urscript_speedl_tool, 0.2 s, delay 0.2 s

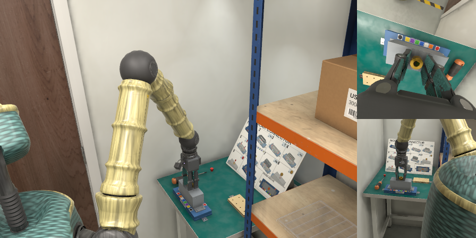R 5 892 1201, -1 100 0, -42 0 91, 36. Camera 1009, -2 43 90, 100 6 0

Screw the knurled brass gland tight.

speedl(in_tool([0.009, 0.000, -0.004, 0.01, 0.00, -1.40]), a=5)
rq_move(174)
